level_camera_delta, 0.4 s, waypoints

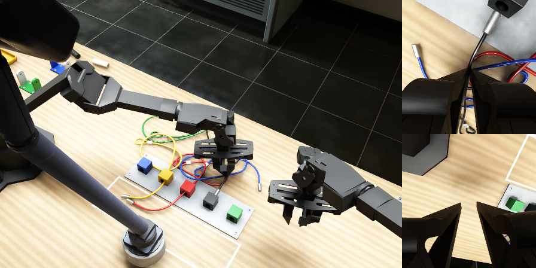R 237 774 425, -1 100 1, -98 -1 18, 23. L 98 865 618, 15 99 0, -98 15 11, 4. Camera 893, 3 75 66, 100 -3 0

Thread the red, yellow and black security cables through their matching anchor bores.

R500500500500500500500 L494500491500500500496
